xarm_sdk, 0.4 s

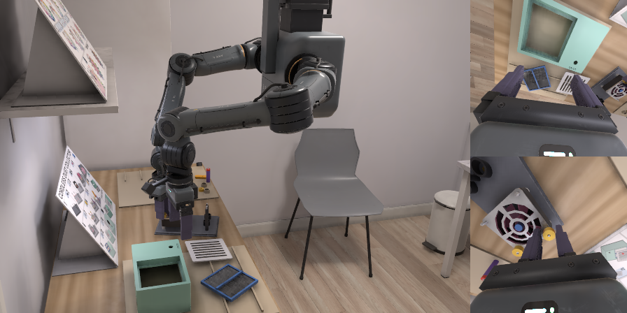R 471 25 893, 1 0 -100, 63 78 0, 29. L 455 369 1038, 0 0 -100, 17 -99 0, 94. Base. Camera 582 1425 1653, -24 -90 -36, -97 24 2
right.set_servo_cartesian([471.4, 25.3, 892.5, 179.8, 0.2, 140.9])
right.set_gripper_position(267)
left.set_servo_cartesian([455.0, 369.4, 1038.2, 180.0, -0.2, 9.9])
left.set_gripper_position(850)
base.move(0.0, 0.0, 0.0)

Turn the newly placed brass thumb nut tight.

right.set_servo_cartesian([471.4, 25.6, 892.4, 179.9, 0.6, 164.7])
right.set_gripper_position(179)
left.set_servo_cartesian([455.2, 369.6, 1038.4, 180.0, -0.2, 9.9])
base.move(-0.1, 0.2, 0.0)
